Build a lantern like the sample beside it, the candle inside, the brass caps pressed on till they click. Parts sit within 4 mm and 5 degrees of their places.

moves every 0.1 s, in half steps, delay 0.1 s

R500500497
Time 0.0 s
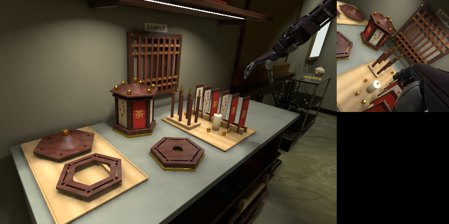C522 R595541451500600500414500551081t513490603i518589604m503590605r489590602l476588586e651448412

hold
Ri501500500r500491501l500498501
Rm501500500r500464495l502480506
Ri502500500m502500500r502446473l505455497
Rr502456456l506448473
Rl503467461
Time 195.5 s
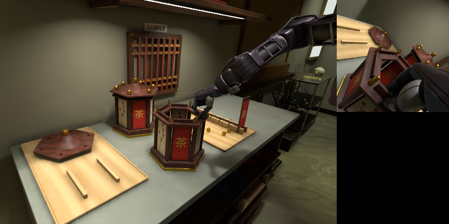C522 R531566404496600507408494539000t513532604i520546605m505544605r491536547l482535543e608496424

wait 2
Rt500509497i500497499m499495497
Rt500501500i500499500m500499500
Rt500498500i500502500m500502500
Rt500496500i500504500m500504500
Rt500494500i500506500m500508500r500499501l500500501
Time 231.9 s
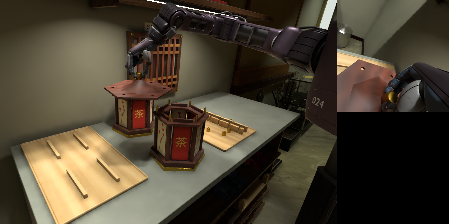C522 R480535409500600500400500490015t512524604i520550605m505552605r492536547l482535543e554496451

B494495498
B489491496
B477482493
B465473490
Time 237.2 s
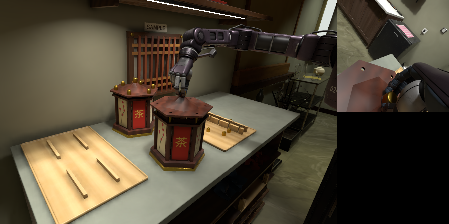C522 R516550412503600498453500412015t512523604i520549605m505551605r492536547l482535543e578504472

R504508498
R503508497
R501508497
R501508497
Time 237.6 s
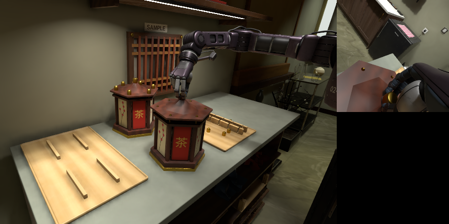C522 R516552412503600498453500412015t512523604i520549605m505551605r492536547l482535543e578505472

R503506497
hold
R504498498i498491496m501494497
hold
hold
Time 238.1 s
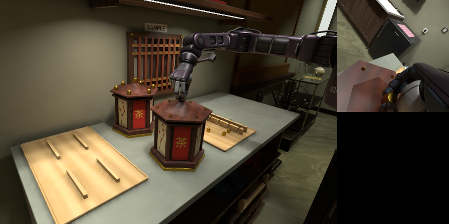C522 R516553412503600498453500412015t512523605i519549605m505551605r492536547l482535543e578506472

Rt501508498i499495499m499497499
Rt499500500i500500501m499500500
Rt500498500i500502500m499502500
Rt500496500i500504500m500504500
Rt501495500i500509499m500507500r500500501l500500501
Rr500500503l501498502
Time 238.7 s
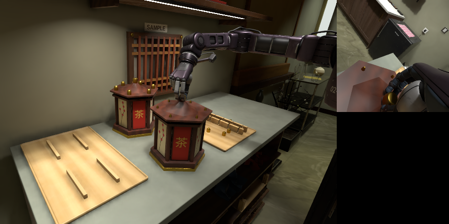C522 R516553412503600498453500412021t512520605i519553606m505554605r492536547l482535543e578506472

Rt501500500r500499504l500498504
Rt500502500r500498506l500499503
R503492497l500500502
R501478497l500501503
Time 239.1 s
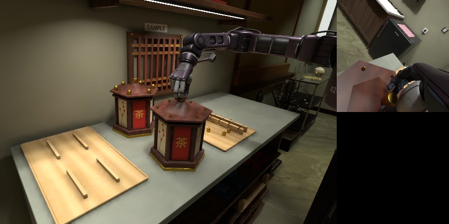C522 R516553412503600498453500412028t513519605i520559605m505559605r492535553l482533546e578506472

R506464499t500498500i500502500m500502500r500500502e503478503
R515458504t500498500l500500501
R533464516501498502500l500500501
R558476533501494502500l501499501
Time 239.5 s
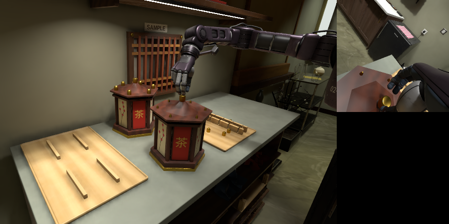C522 R518546413502600499453500411031t513518605i520561605m505561605r492534555l482534549e579502473

R576498548500494500500
R582524558500494500500
R579544559500494500500
R576556558500492500500
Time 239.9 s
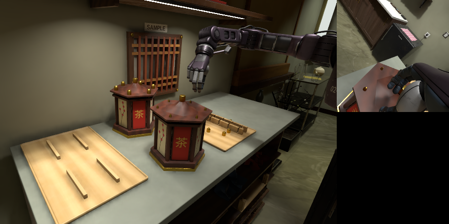C522 R533548424501600499457499410032t513518605i520561605m505561605r492534555l482533550e591504484

R573562555500492500500
R568566555500494500500
R565570554502494499500
R564574551502494499500
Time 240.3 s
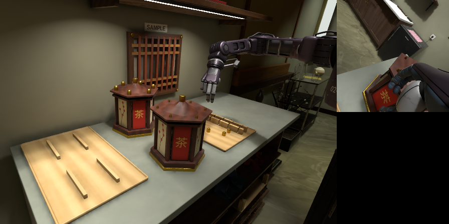C522 R548561436501600499462499408032t513518605i520561605m505561605r492534555l482533550e608509493

R561578550502492499500
R556580548500494500500
R556582548500494500500
R556580548501494502500
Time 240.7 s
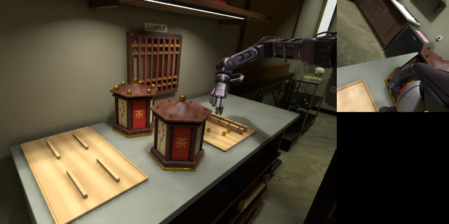C522 R561578447501600499466499406032t513518605i520561605m505561605r492534555l482533550e620512497

R552580543503494501500
R545580537503494501500
R532568528
R515550513
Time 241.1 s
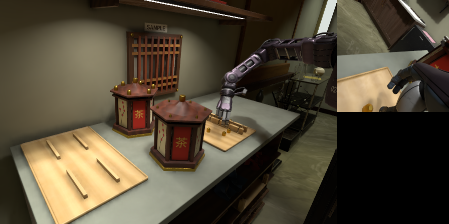C522 R571595456500600500470500405032t513518605i520561605m505561605r492534555l482533550e626514498

R503530503
hold
hold
R501498497
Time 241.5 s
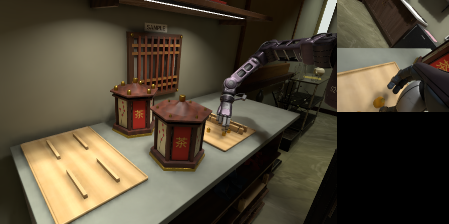C522 R572601457500600500470500404032t513518605i520561605m505561605r492534555l482533550e625515497

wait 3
R498498496
R497498497
hold
hold
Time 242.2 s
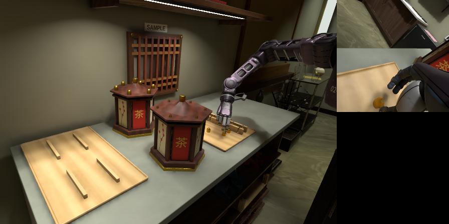C522 R572601457500600500470500405032t513518605i520561605m505561605r492534555l482533550e625515497

hold
R503514497t500503500m500499500
R505530496t500508499i500498500m500497499r500500499l500500499
R503536497t500506500i500496500m500495500r500499500l500500501
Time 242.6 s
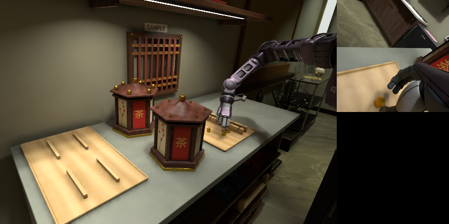C522 R572603457500600500470500404030t513519605i520561605m505561605r492534555l482533550e624516497

R500532496t500505500l500500501
R499518498t500503500i500496500m500496500l500500501
R501506497t500504500i500496500m500495500
Rt500504500
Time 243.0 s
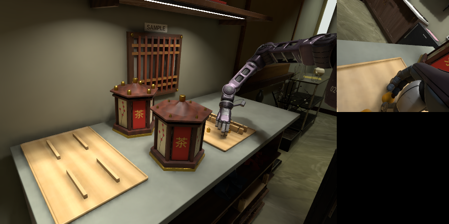C522 R572608457500600500470500404019t513525604i520557605m505556605r492533555l482533550e621518496

Rt500504500i500496500m500496500
Rt500501500i500496500m500495500
Rt500499500i500496500m501500500
Rt500503499i500501500m500499499
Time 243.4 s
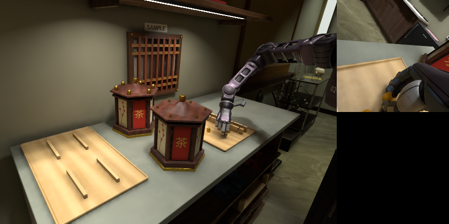C522 R572608456500600500470500404014t513526605i520553605m505552606r492533555l482533550e621519496

Rt500510497i500500499m500498498r500501499l500500499
R499496498t501514496i500498499m500495498r500500497l500500498
R499484498t501513496i499495499m500494498l501500498
R498470496t501511497i499494499l501500498
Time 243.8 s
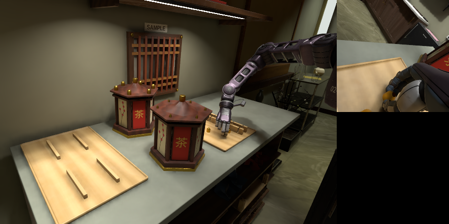C522 R572608457500600500470500405012t513529604i520554605m505553605r492534554l482533549e621518496

R488448492m499493497r500500498l501500498
R472430486500502500500r500500498l500500498
R456420480500506500500r500500498l500500498
R446416476499508498500
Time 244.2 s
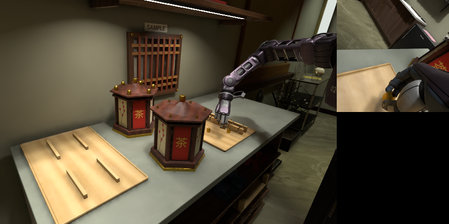C522 R568596455499600500469500405011t513529604i520553605m505552605r492533551l483533547e624515497

R440416474499508498500m500494498r500500498l500500498
R439418475500506500500
R438420473500506500500
R435420472500508500500r500501498l500501499
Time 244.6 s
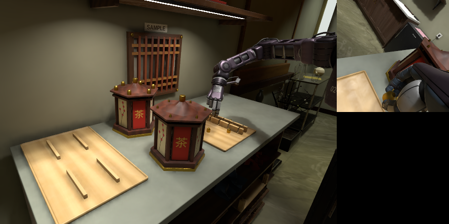C522 R556578450500600500464500407011t513529604i520553605m505552605r492533549l482533545e620513496

R434422470500508500500e450488487
R434424468500508500500e444480483
R430430465500508500500e440480478
R427438462501508502500t500511496i499495498r499501499l500501499e434486470
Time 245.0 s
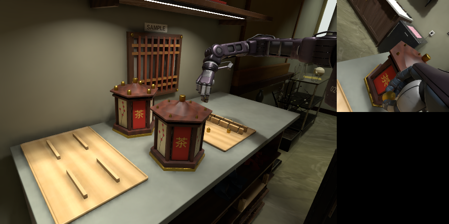C522 R541562444500600500459500409011t513529604i520553605m505552605r492534548l482534544e610511494

R420452457501508502500
R415462450500508500500
R414476444500506500500
R417486440501506502500
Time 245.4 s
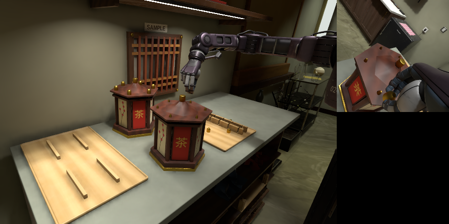C522 R524552435501600500454500411011t513529604i520553605m505552605r491535547l482535543e594508486

R417494436501508502500
R421500434501508502500
R424506431501506502500e433498422
R429512433501506502500e440502419
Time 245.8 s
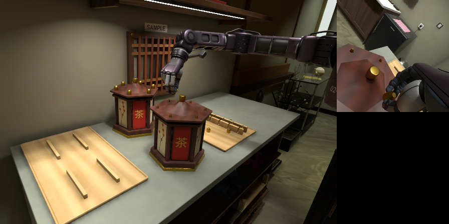C522 R506551422501600500449500414011t513529604i520553605m505552605r491535547l482535543e577508471

R444516442e455506428
R462520458501504502500
R480520478
R495520493
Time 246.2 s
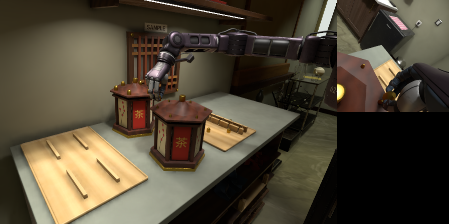C522 R494555412501600500447501415011t513529604i520553605m505552605r491535547l482535543e567509456

R502512499
hold
R503500497
hold
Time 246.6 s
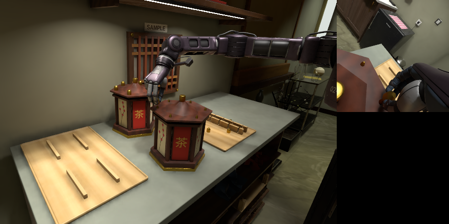C522 R494557412500600500447500415011t513529604i520553605m505552605r491535547l482535543e566510455

hold
hold
R504498500
hold
R504498498
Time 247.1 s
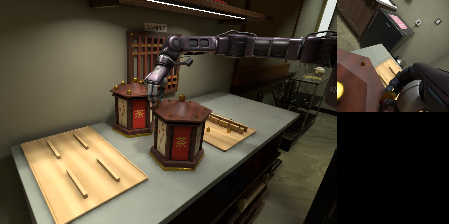C522 R494557412500600500447500415011t513529604i520553605m505552605r491535547l482535543e567510455

hold
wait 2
R504502500
R503504503
R503506501
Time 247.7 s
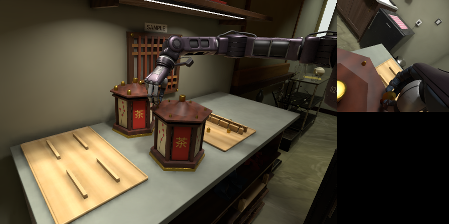C522 R495558412500600500447500415011t513529604i520553605m505552605r491535547l482535543e567510455

R502504499
R503506497
R503508497
R503510497
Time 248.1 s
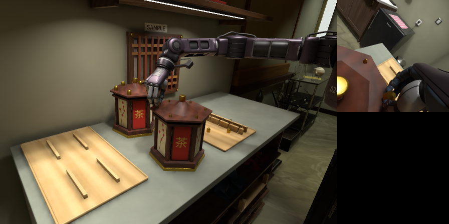C522 R495559412500600500447500415011t513529604i520553605m505552605r491535547l482535543e567511455

R502510499
hold
hold
hold
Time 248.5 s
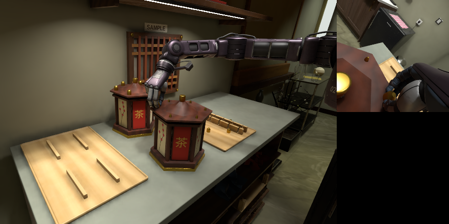C522 R494561412500600500447500415011t513529604i520553605m505552605r491535547l482535543e567512455

hold
hold
R503498497
hold
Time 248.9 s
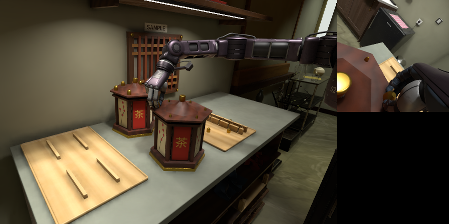C522 R495561412500600500447500415011t513529604i520553605m505552605r491535547l482535543e567512455

hold
Rt500507498i500497499m500496498r500501500
Rt500502500i500499500m500499500
Rt500499500i500501500m500501500r500499500
